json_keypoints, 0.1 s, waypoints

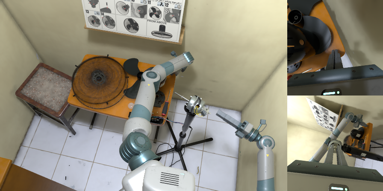R 551 218 994, -35 94 0, 13 5 -99, 13. L 605 696 675, -15 30 -94, 89 45 0, 1. Base. Camera -14 -29 2259, 21 39 -90, 85 -52 -3
{"right": {"points": [593.1, 106.0, 993.8, 548.9, 217.6, 1010.4, 553.4, 219.3, 977.6]}, "left": {"points": [623.5, 659.7, 788.4, 614.8, 700.4, 675.3, 595.6, 690.8, 675.3]}, "base": [0.0, 0.0, 0.000]}

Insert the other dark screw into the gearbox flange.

{"right": {"points": [585.2, 92.0, 996.3, 551.7, 205.1, 1024.1, 550.7, 208.0, 991.1]}, "left": {"points": [623.6, 654.9, 807.4, 613.6, 695.7, 694.6, 595.8, 686.7, 694.7]}}
